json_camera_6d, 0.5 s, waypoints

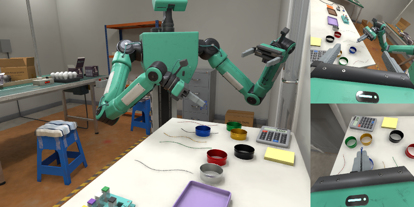R 177 -2 815, 82 57 2, -15 25 -96, 2. L 430 -190 901, -83 37 -42, -56 -47 68, 110. Camera 338, -3 -97 -25
{"right": {"position": [0.177, -0.002, 0.815], "rotation": [0.544, -0.786, -0.294, -0.153, 0.252, -0.956], "gripper": 0.002}, "left": {"position": [0.430, -0.190, 0.901], "rotation": [-0.060, -0.800, -0.598, -0.557, -0.470, 0.685], "gripper": 0.110}}

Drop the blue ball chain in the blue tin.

{"right": {"position": [0.178, 0.061, 0.832], "rotation": [0.544, -0.786, -0.293, -0.152, 0.251, -0.956], "gripper": 0.000}, "left": {"position": [0.430, -0.190, 0.901], "rotation": [-0.061, -0.800, -0.597, -0.557, -0.469, 0.685], "gripper": 0.110}}
